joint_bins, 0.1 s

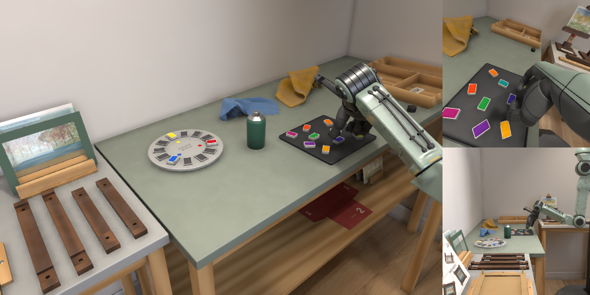R joints 20 -3 119 -34 -94 82, 461 -252 34, 32 -6 -94, -26 -97 -3, 17, tips 22 31 128, 23 82 130, 8 52 90, -13 49 80. Torso joints 622. Base. Camera 162 601 530, 57 -63 -53, -76 -65 -5

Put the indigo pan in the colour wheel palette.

128 128 126 128 129 129 38 128 128 128 128 128 128 128 128 128 128 128 128 128 128 128 128
